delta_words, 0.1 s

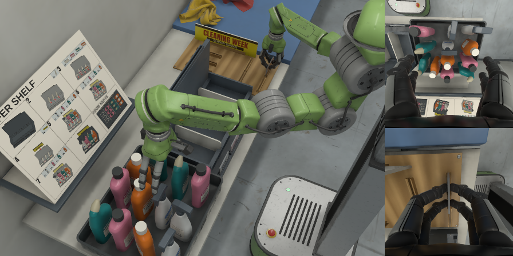R 336 1278 1334, 0 100 0, 90 0 -44, 0, tips 18 -7 146, 18 7 146, -18 7 146, -18 -7 146. L -80 965 613, 0 100 0, -43 0 -90, 126, tips 18 74 147, 18 -74 147, -18 -74 147, -18 74 147. Base. Camera 1311, 0 79 61, 100 0 0

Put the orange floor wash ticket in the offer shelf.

R left 4 up 25 near 7t500514493i500479489m500478488r500522488 L right 0 B500500500
